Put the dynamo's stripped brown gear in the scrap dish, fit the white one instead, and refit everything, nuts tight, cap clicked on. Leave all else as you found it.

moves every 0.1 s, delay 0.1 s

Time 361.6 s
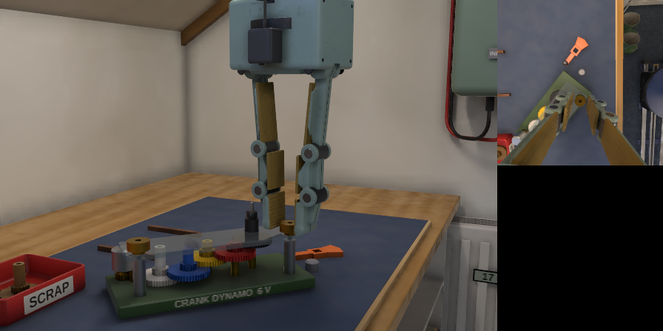C510 R512541409500600500588500453031e571365363

R500500501500460500500
R500500500500459500500
R500500500500459500500
R500500500500460500500
R500500500500460501500
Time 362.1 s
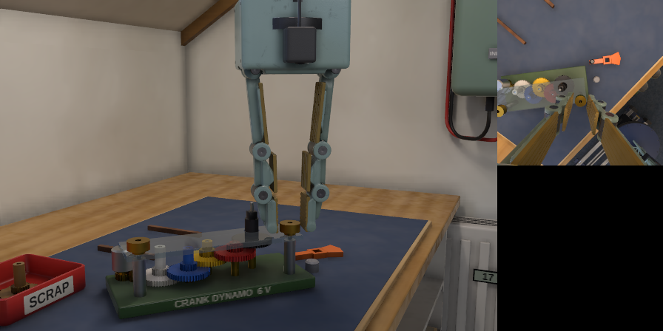C510 R512541409501600500596499528031e571366363

R500500500500468501500
R500500500500484500500
hold
hold
R501500500500500500483
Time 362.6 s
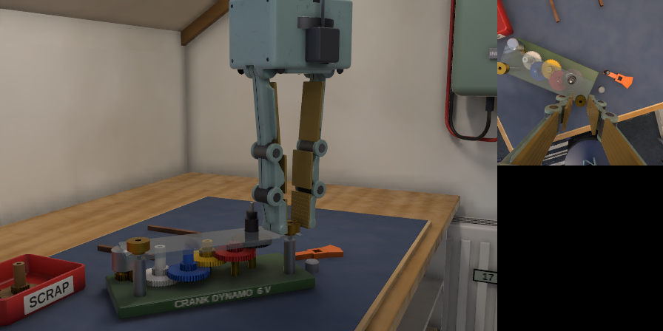C510 R512541409500600500579500561031e571365363

hold
R500500500
hold
hold
hold
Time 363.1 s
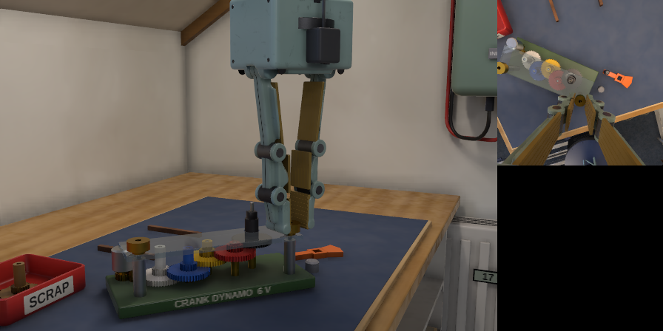C510 R512541409500600500579500561023e571365363

hold
hold
R499500500500517500500
R499500500500534500500
R499500500500541500500
R499500500500541500500
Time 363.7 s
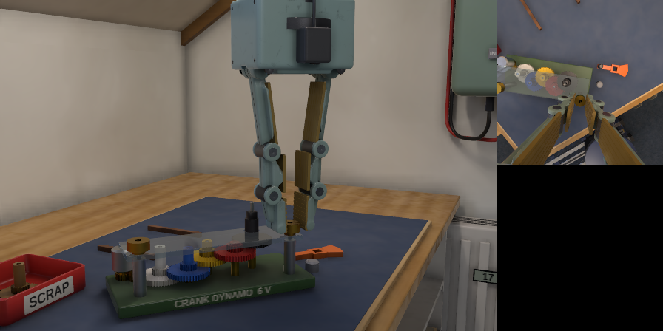C510 R512541409500600500597500526023e571365363

R500500500500489500500
hold
R500500500500480500500
hold
hold
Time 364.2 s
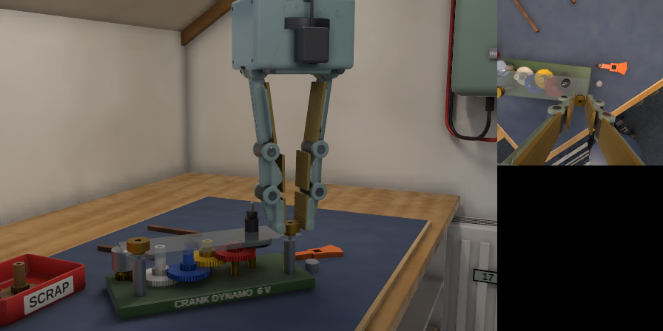C510 R512541409500600500594500535023e571365363

R500500500500518500500
R500500500500535500500
R500500500500541500500
R500500500500541500500
R500500500500542500500
